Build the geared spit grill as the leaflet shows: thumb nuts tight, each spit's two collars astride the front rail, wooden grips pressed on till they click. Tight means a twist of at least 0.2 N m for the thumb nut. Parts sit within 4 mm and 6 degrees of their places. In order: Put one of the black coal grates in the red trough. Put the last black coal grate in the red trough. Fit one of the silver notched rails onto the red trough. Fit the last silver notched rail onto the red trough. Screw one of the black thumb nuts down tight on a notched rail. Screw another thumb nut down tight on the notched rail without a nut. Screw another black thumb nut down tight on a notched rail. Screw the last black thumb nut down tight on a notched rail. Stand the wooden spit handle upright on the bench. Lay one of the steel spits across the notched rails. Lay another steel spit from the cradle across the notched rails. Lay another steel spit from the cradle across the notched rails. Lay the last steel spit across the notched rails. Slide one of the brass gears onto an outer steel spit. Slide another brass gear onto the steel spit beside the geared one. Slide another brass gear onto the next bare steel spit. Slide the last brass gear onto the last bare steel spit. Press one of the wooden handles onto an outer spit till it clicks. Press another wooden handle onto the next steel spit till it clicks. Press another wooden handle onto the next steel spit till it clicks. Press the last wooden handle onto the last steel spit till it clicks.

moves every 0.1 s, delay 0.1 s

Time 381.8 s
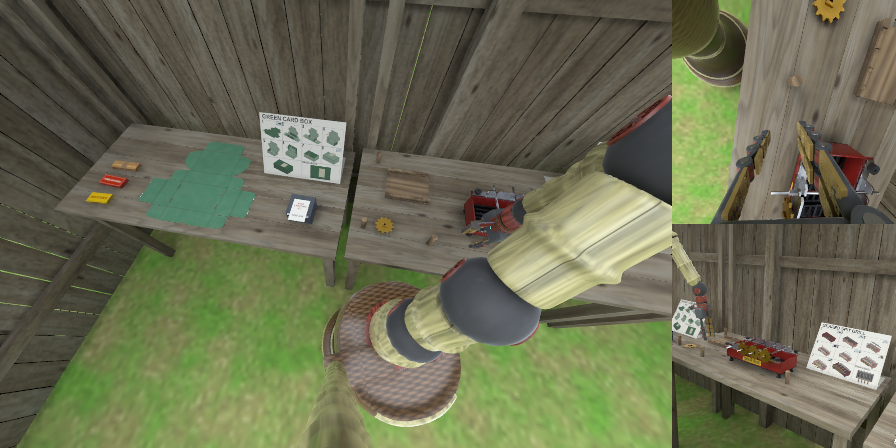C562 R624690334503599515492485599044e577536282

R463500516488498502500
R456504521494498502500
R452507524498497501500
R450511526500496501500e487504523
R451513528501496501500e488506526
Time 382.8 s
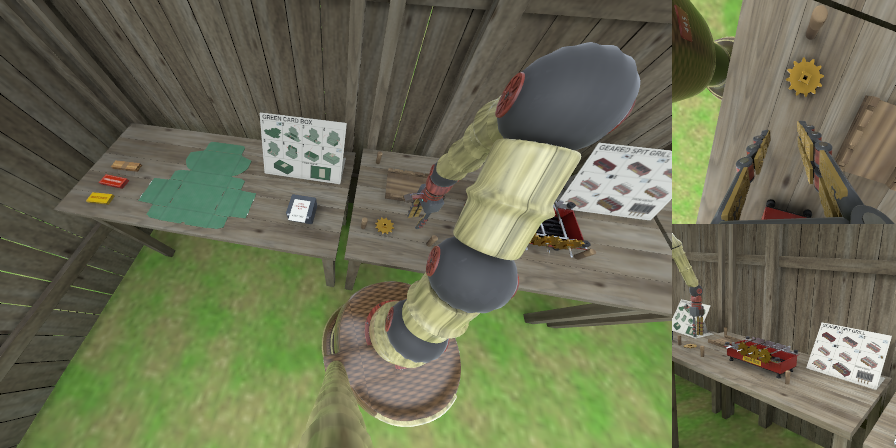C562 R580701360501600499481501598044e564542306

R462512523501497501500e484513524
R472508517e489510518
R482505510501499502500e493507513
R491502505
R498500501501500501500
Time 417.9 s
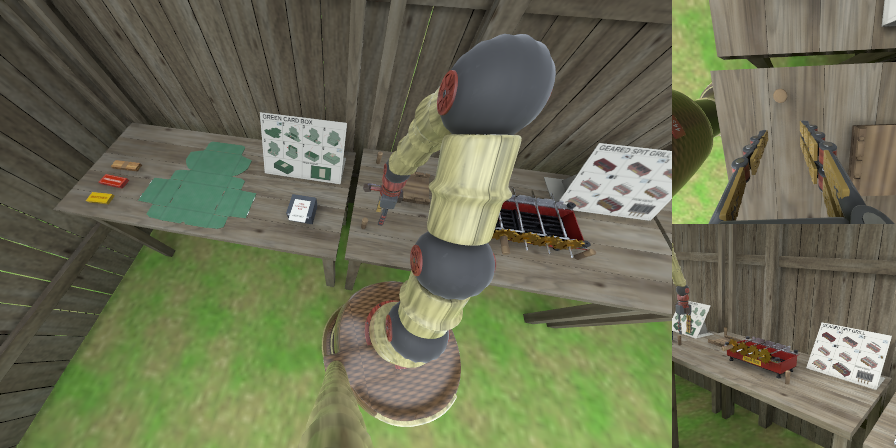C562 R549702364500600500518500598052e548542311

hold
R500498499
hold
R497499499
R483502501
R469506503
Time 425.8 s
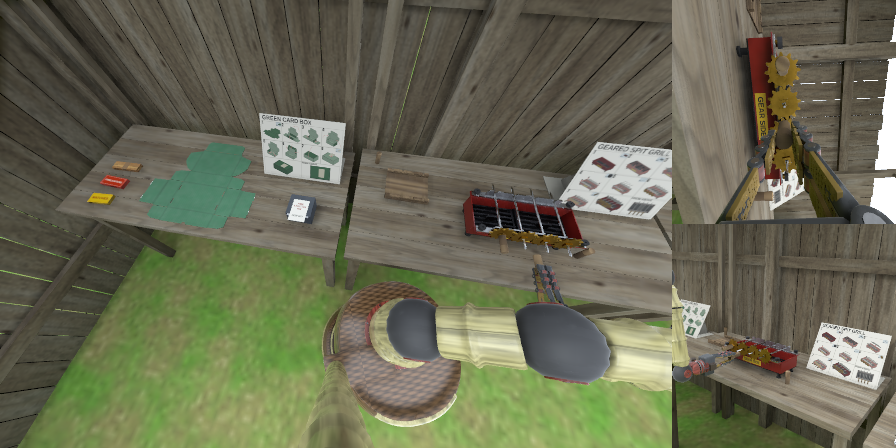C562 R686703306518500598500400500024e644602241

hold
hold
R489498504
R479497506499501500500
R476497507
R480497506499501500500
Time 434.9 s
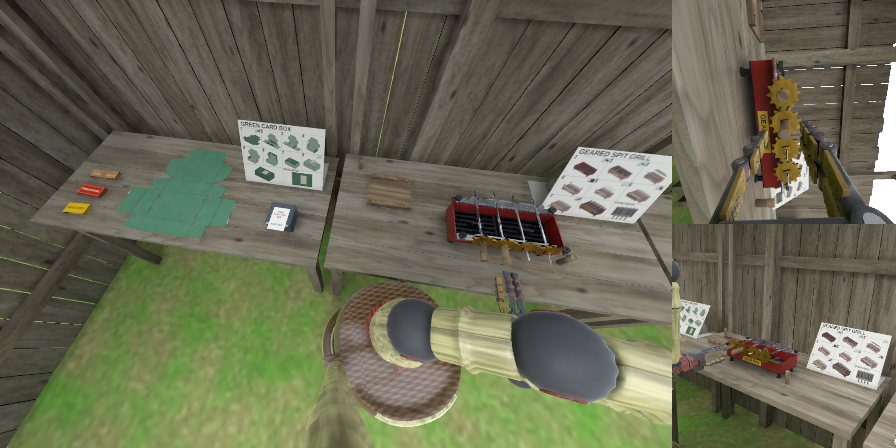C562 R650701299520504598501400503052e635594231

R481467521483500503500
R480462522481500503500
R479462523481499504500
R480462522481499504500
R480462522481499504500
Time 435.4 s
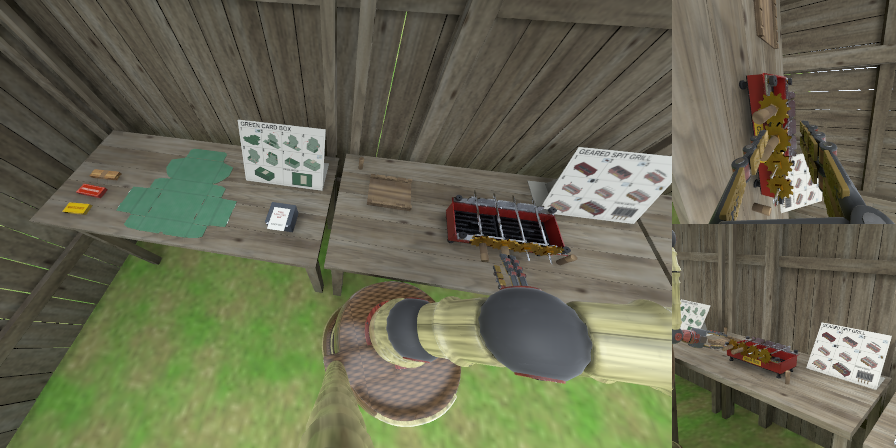C562 R642685308519532593506405532052e614559246

R480462521481499504500
R480462522481499504500
R479464524481499503500
R478467526481499504500
R476472528481499504500
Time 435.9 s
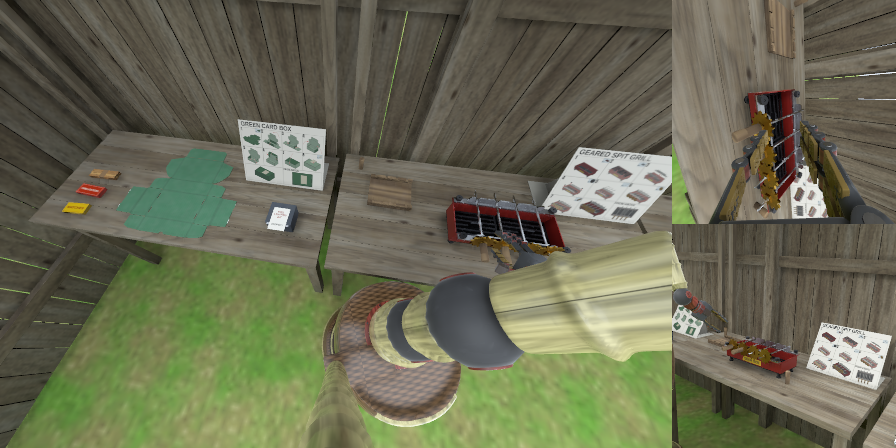C562 R632667320515563576512423562052e571532259

R476477530482500504500
R477484531483500504500e470497495
R478490531484500504500e488498499
R478496532484500504500e501499507
R478500533484500504500
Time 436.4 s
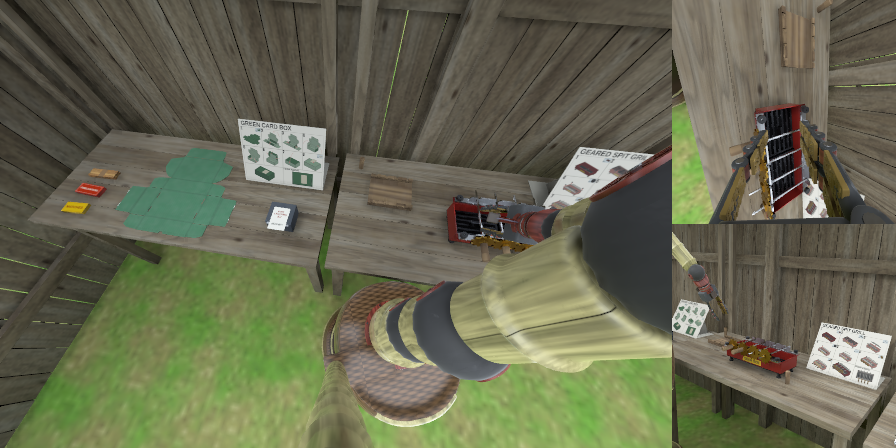C562 R621656336511585551515448584052e550526258

R477506534483500504500
R477510535483500504500
R477513536482500504500
R476515536482500505500
R476515536483500504500
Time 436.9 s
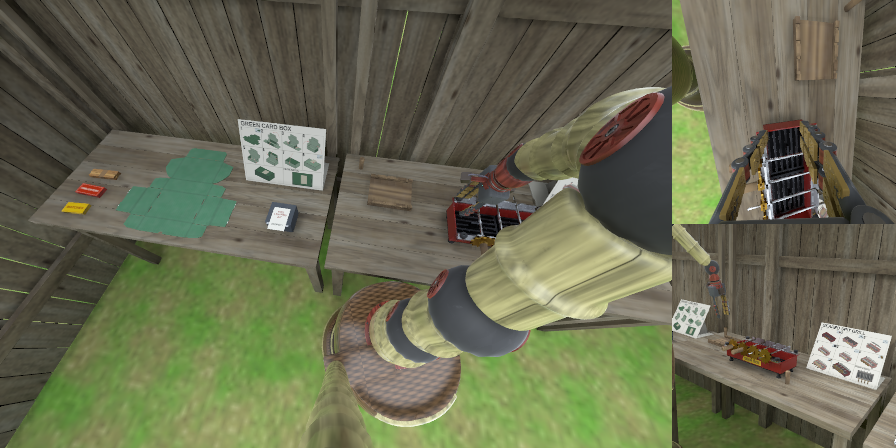C562 R609661354505597522517478596052e558528273

R475515537486500503500
R474515539490500502500
R473516542
R472517544
R472517544
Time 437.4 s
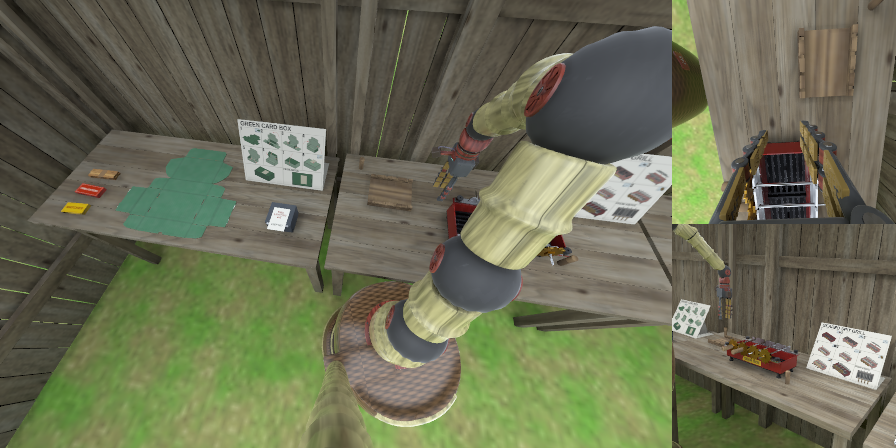C562 R596670374501600498518501598052e564536298

R472517544502499501500
R473517545
R473517545
R472517545
R472517545
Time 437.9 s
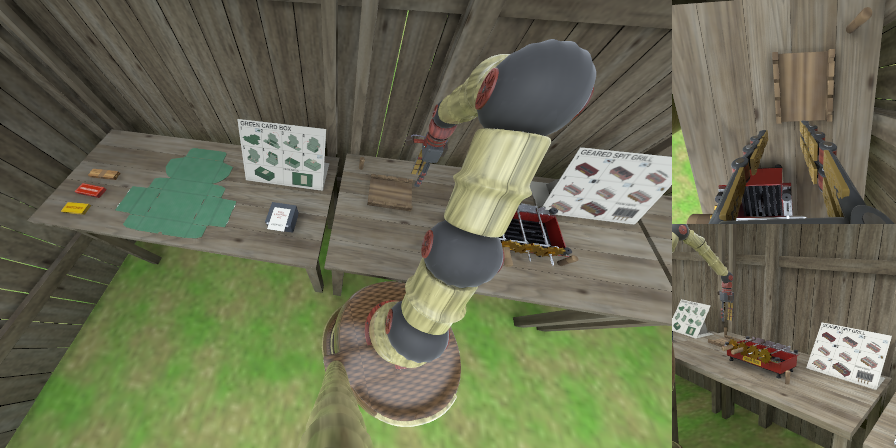C562 R582679398500600499517501599052e562546317

R472517545
R473517545
R473517545
R473517545
R473517545
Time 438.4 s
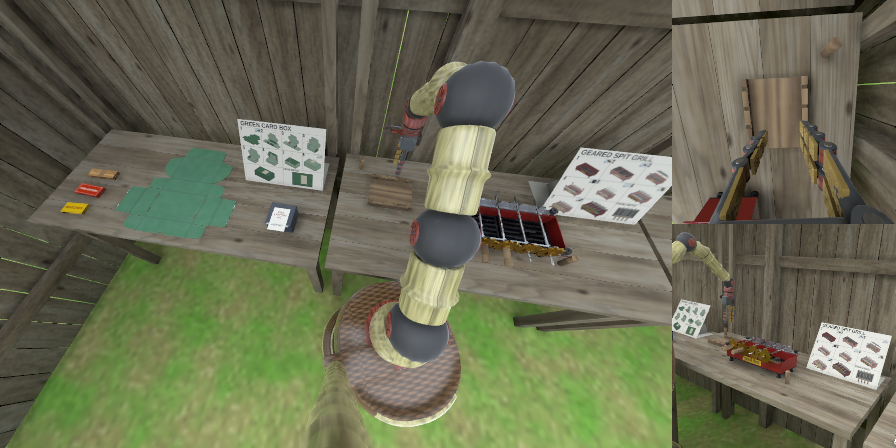C563 R568689421500600499517501599052e557561334

R473516545
R473516545
R475516543502499500500
R477514539
R482511531
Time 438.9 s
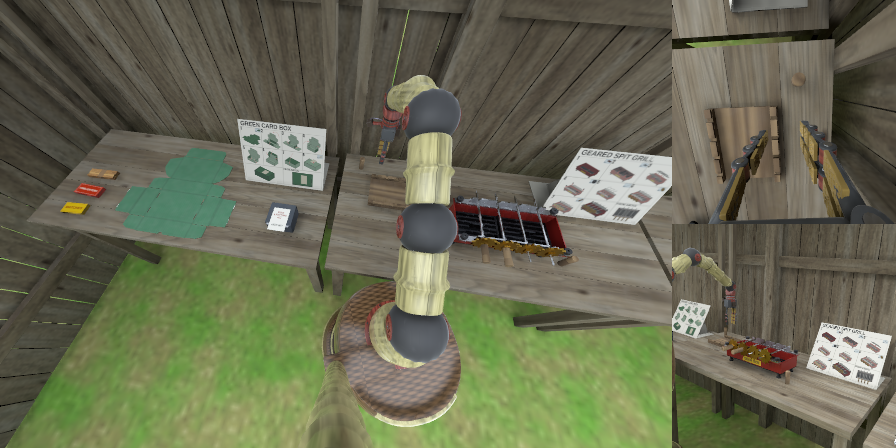C563 R554699444500600499517501599052e551581350

R488506520501500501500
R494502510
hold
hold
hold
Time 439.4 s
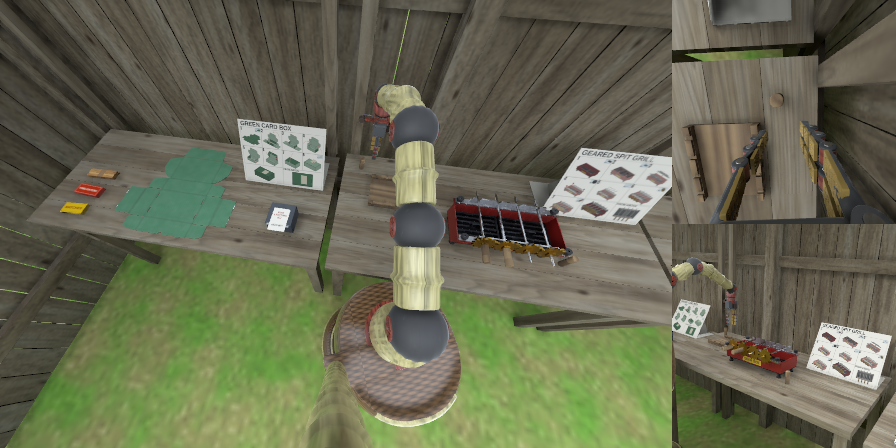C563 R548703453500600499516501599052e548593356

hold
R500499500
R498499499
R487501499
R472504498
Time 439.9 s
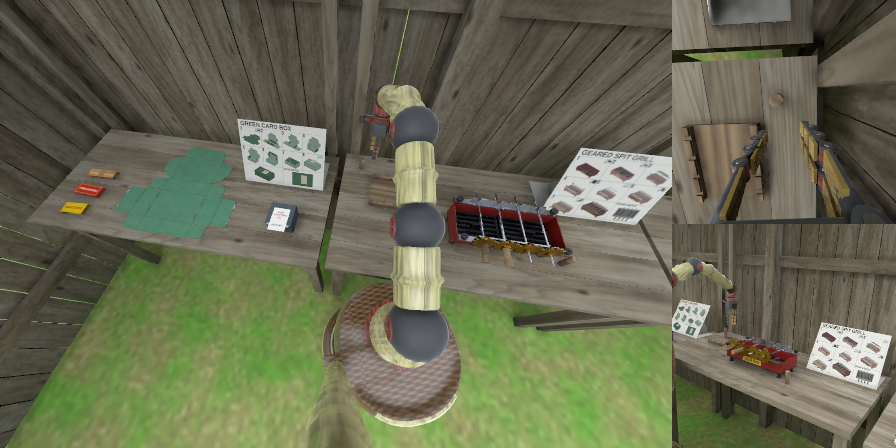C563 R548703454500600500516501599052e548593356

R465513498
R469522498
R481525498
R494521498501500500500
R500514498
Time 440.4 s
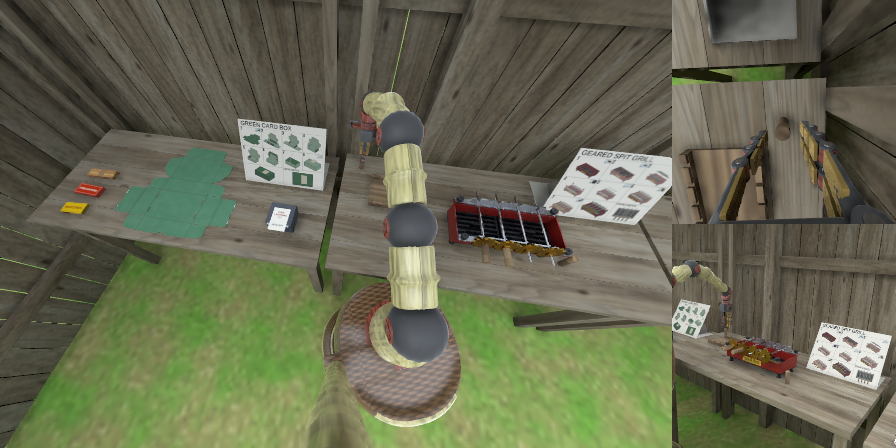C563 R535711454500600499516501599052e542598358

R501509497
hold
R500500499
R500498499500500500460
R501498499500500500460
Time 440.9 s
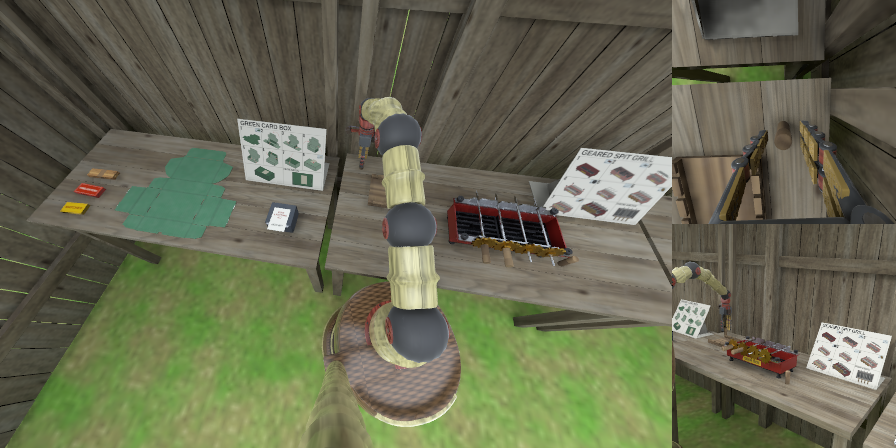C563 R535716454500600500516500599052e541600358

R501498499500500500460
hold
hold
hold
R500498498
hold
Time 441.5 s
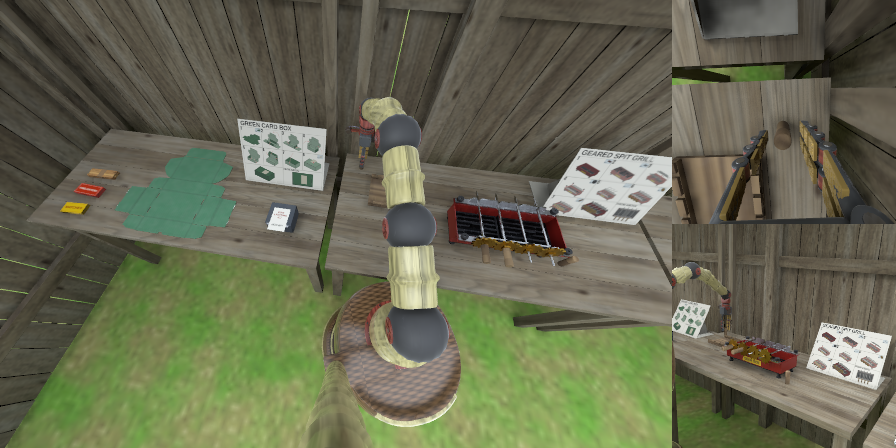C563 R535716454500600500516500599049e541600358

R500498498500500500460
R500498499500500500462
hold
hold
hold
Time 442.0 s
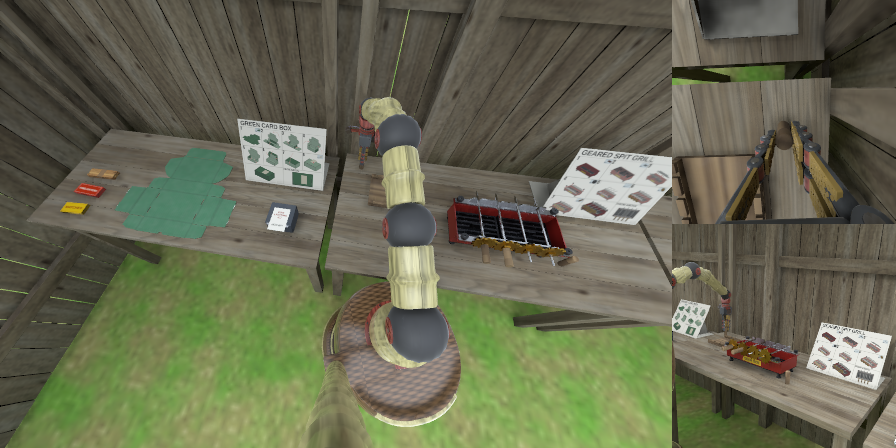C563 R535716454500600500516500599024e541600358

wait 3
R501498497
hold
R501497497
hold
hold
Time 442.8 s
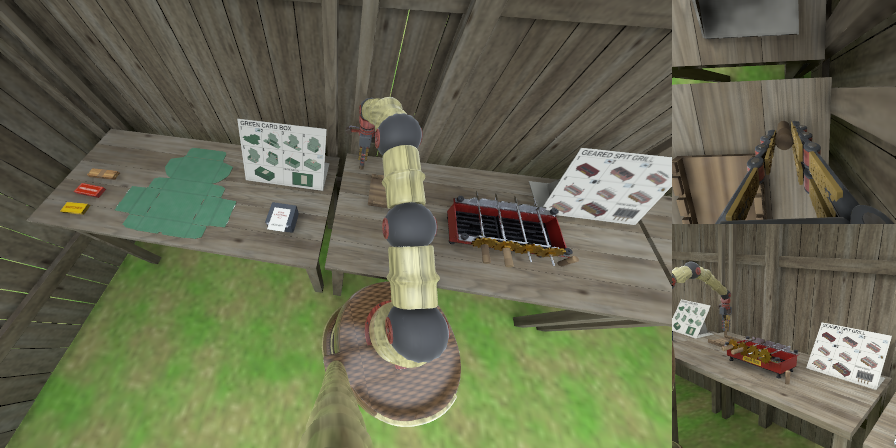C563 R535716453500600500516500599024e541599358

R500493499
R501486498
R504476495
R509470488
R517462480
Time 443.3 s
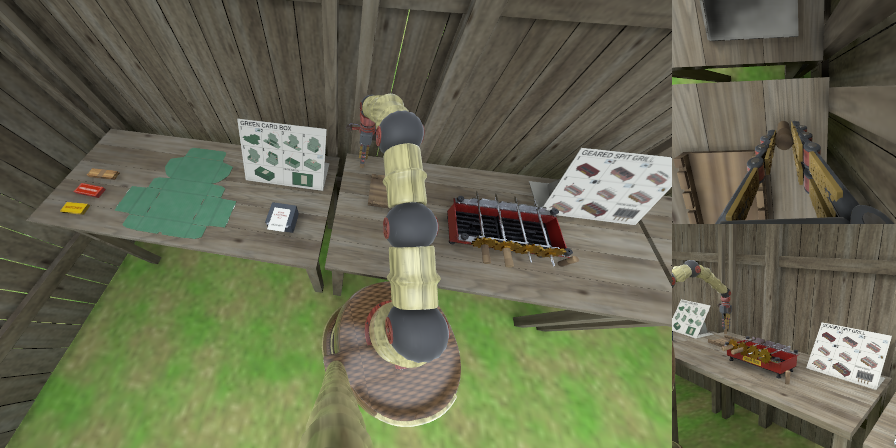C563 R536712452500600500516500599024e541596357

R524459472
R528456468
R529456467
R529456468
R528458467
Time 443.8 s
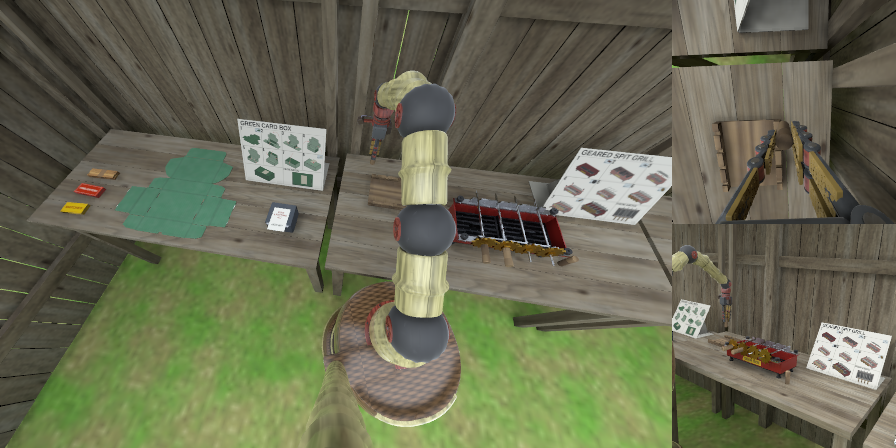C563 R547692440500600501516499599024e547573345

R529460466
R531462464
R533466461
R535471459
R537477458
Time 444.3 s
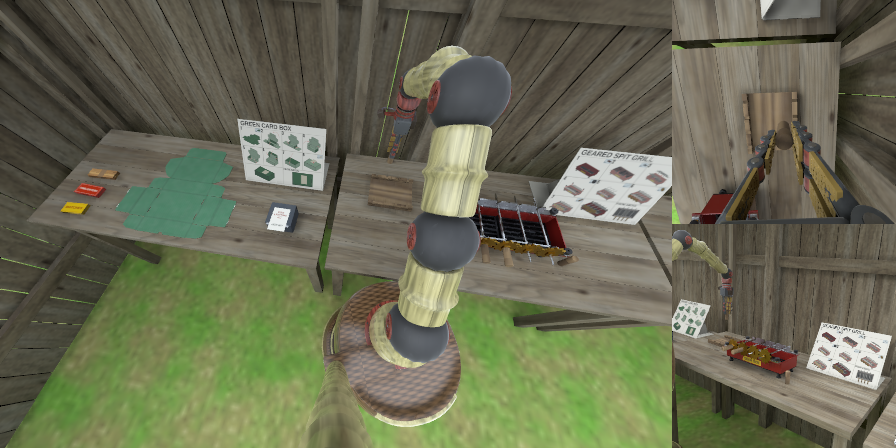C563 R562672423500600501516499599024e554555328

R538482457
R538488455
R539492454
R539496454
R539497454
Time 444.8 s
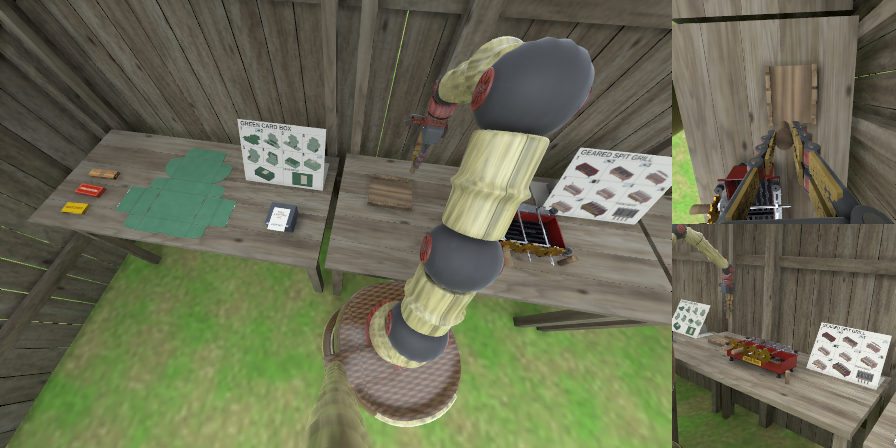C563 R582665401500600501516499599024e560543311

R539499454
R539499454e513490480
R539498454e512491481
R539498455501500499500e511491479
R539499455506500498500e507490470
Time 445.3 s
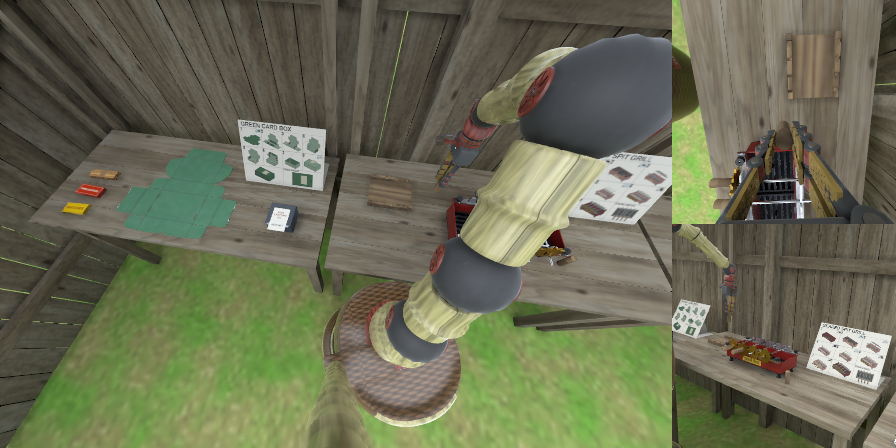C562 R602665379499600501516499599024e566537298

R539499455513500497500e503487463
R538498455517500496500
R537497456519500496500
R535498459518500496500
R535498462517500496500
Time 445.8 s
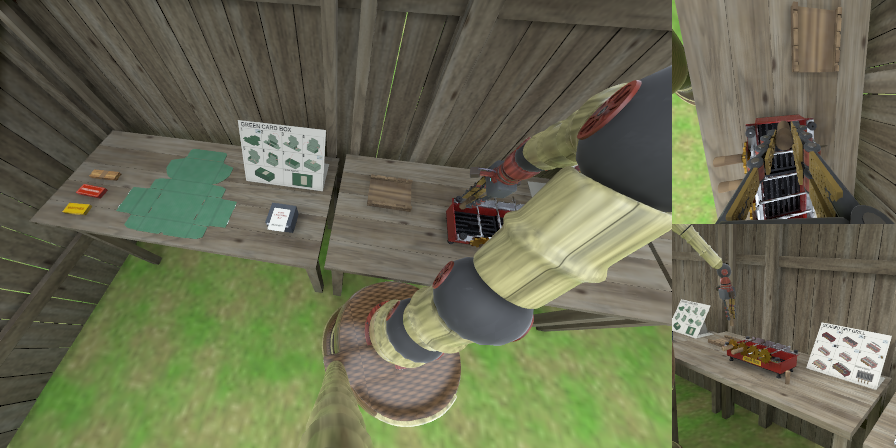C562 R621666357503597524516476596024e567532279

R534499463517500497500
R533499462517500497500
R533500461517500496500
R535502459518500496500
R537507459520500496500
